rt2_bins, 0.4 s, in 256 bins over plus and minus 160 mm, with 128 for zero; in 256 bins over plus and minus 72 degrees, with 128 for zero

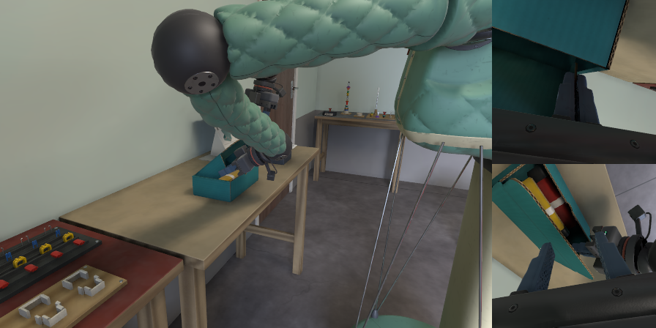R 602 -18 1006, 17 16 -97, -92 38 -10, 51. L 674 85 874, 86 -7 -51, 2 99 -10, 2. Base. Camera 296 978 1202, 31 -90 -30, -95 -32 0

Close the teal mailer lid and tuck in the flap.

0 131 144 114 130 136 151 136 128 128 128 128 128 128 255 128 128 128
